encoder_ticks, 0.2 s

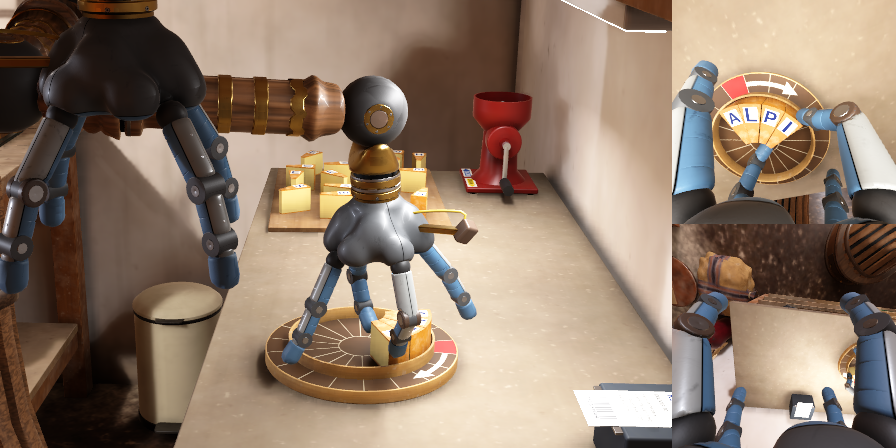R joints 38 107 -84 83 106 -98 -43, 757 -201 310, 0 0 -100, 0 100 0, 195, tips 0 -110 179, 109 0 179, 0 109 179, -109 0 179. L joints -51 88 94 100 -88 -81 104, 707 221 65, 3 7 -100, 89 -46 0, 55, tips 0 37 179, 121 0 175, 0 -37 178, -123 0 175. Torso joints 271. Base. Camera 1370 -680 573, -60 73 -31, 77 64 1
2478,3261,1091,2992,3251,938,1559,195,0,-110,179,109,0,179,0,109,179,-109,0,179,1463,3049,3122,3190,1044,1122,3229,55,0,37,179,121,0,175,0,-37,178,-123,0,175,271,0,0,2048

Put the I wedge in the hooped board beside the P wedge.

2478,3261,1091,2992,3252,938,1560,195,0,-110,179,109,0,179,0,109,179,-109,0,179,1463,3049,3122,3190,1044,1122,3229,41,0,36,179,121,0,175,0,-36,178,-124,0,175,271,0,0,2048
